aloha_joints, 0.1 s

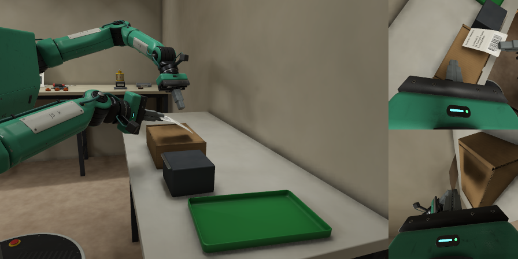R joints 55 56 -65 126 19 -33 -30, 608 -121 971, 76 60 -24, -25 -6 -97, 0. L joints 112 27 -116 93 -70 38 -1, 682 14 980, 30 -51 -81, -85 -52 1, 0. Torso joints 559. Base. Camera 634 -912 1156, 10 96 -27, 99 -10 3
[1.947, 0.473, -2.024, 1.615, -1.218, 0.665, -0.013, 0.00, 0.953, 0.970, -1.139, 2.196, 0.326, -0.584, -0.519, 0.00, 0.559, 0.000, 0.000, 0.000]

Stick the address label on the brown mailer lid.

[1.947, 0.473, -2.024, 1.616, -1.218, 0.664, -0.012, 0.00, 0.948, 0.844, -1.143, 2.180, 0.269, -0.686, -0.511, 0.00, 0.559, 0.000, 0.000, 0.000]
